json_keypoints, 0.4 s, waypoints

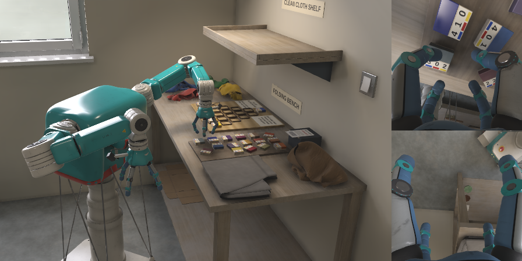R 418 -318 957, 0 1 -100, 0 100 1, 126, tips 0 -73 123, 72 0 123, 0 72 123, -72 0 123. L 362 338 882, 1 -1 -100, 95 31 1, 56, tips 0 34 123, 34 0 123, 0 -35 123, -35 0 123. Base. Camera 1071 -1315 1623, -39 84 -38, 91 42 1
{"right": {"points": [417.4, -319.6, 1077.0, 417.7, -391.4, 956.2, 417.8, -245.4, 957.7], "thumb": [0.0, -72.5, 123.2], "index": [72.4, 0.0, 123.3], "middle": [0.0, 72.4, 123.3], "ring": [-72.4, 0.0, 123.3]}, "left": {"points": [360.9, 338.8, 1002.3, 398.2, 349.7, 882.6, 326.0, 326.3, 882.0], "thumb": [0.0, 34.5, 123.0], "index": [34.2, 0.0, 123.2], "middle": [0.0, -34.8, 123.2], "ring": [-34.7, 0.0, 123.1]}, "base": [0.0, 0.0, 0.000]}

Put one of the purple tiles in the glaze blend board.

{"right": {"points": [417.4, -319.3, 1077.0, 417.7, -391.2, 956.2, 417.7, -245.1, 957.7]}, "left": {"points": [360.6, 338.6, 1002.5, 397.8, 349.5, 882.8, 325.8, 326.2, 882.2], "thumb": [0.0, 34.4, 123.0], "index": [33.9, 0.0, 122.8], "middle": [0.0, -34.7, 123.2], "ring": [-34.5, 0.0, 123.2]}, "base": [8.2, 7.4, -0.194]}
